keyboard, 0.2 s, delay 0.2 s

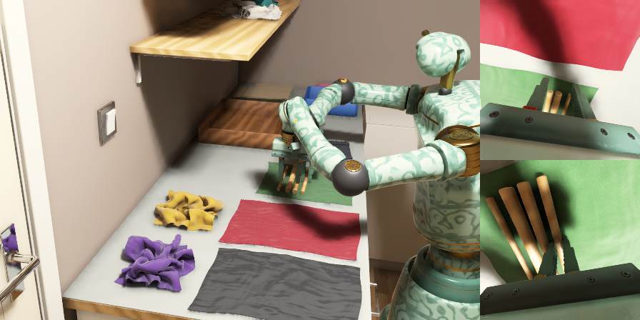R 242 723 1561, -1 100 1, 97 1 -24, 12. L 170 661 1419, 0 100 0, -97 0 23, 40. Base. Camera 740, 1 39 92, 100 -3 0

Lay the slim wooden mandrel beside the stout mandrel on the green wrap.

R> f2 x3
